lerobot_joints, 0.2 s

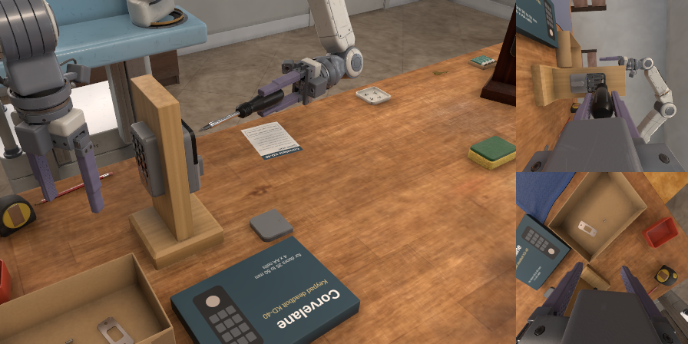R joints -4 41 81 0 58 54, 790 -154 224, 1 0 -100, -77 -64 0, 68. L joints 38 64 95 67 99 -68, 692 225 223, 23 -97 0, 4 1 100, 33. Torso joints 726. Camera 1364 -194 649, -69 41 -60, 52 86 -1
{"right_j1.pos": -3.6, "right_j2.pos": 41.1, "right_j3.pos": 80.7, "right_j4.pos": -0.2, "right_j5.pos": 57.8, "right_j6.pos": 54.2, "right_grip.pos": 85, "left_j1.pos": 37.8, "left_j2.pos": 63.5, "left_j3.pos": 95.0, "left_j4.pos": 67.2, "left_j5.pos": 98.8, "left_j6.pos": -67.7, "left_grip.pos": 41, "t1.pos": 726.5}

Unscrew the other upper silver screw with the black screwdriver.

{"right_j1.pos": -9.1, "right_j2.pos": 31.6, "right_j3.pos": 84.4, "right_j4.pos": -0.2, "right_j5.pos": 64.1, "right_j6.pos": 34.3, "right_grip.pos": 85, "left_j1.pos": 37.9, "left_j2.pos": 63.5, "left_j3.pos": 95.1, "left_j4.pos": 67.2, "left_j5.pos": 98.8, "left_j6.pos": -67.7, "left_grip.pos": 29, "t1.pos": 726.5}
